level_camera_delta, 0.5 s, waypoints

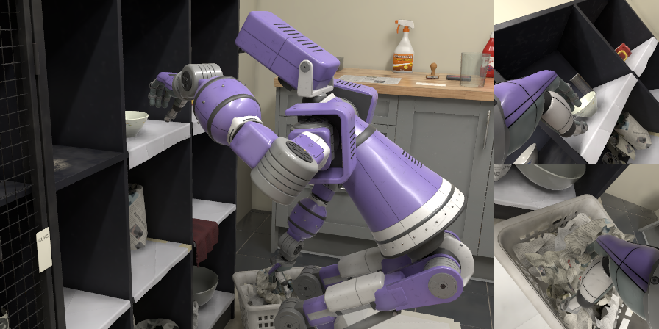R 144 1023 1867, 21 96 -20, -49 28 83, 73, tips 15 3 124, 21 90 125, 4 91 125, -13 91 122. L -189 249 1339, -39 80 46, 36 59 -72, 30, tips 15 -24 125, 21 -69 126, 4 -69 125, -13 -69 122. Camera 1245, 1 27 96, 100 -2 0

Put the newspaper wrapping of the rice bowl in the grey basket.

R505391498499500500499t500501500i500500500m500501500r500500500 L500500500500500500499t500499500i500500500m500500501r500501500
